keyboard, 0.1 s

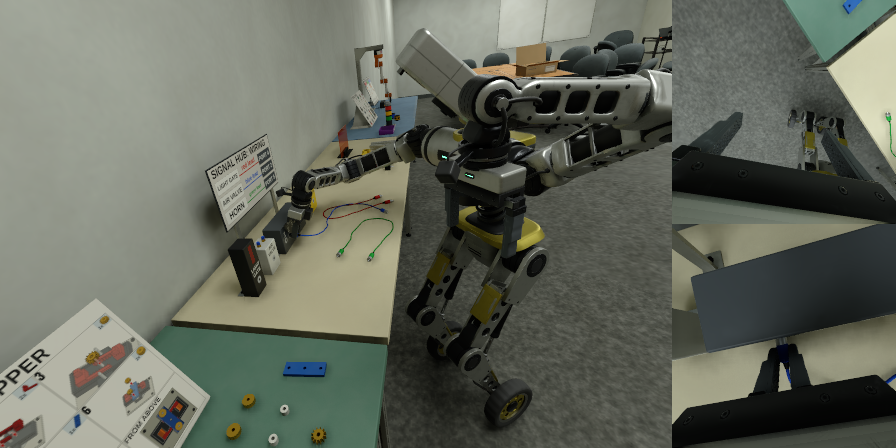R -227 547 1013, -34 94 7, 23 1 97, 14. L 194 293 464, 0 100 0, -40 0 92, 110. Base. Camera 599, -7 46 88, 99 14 0

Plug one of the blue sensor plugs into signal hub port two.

R> a1 x14
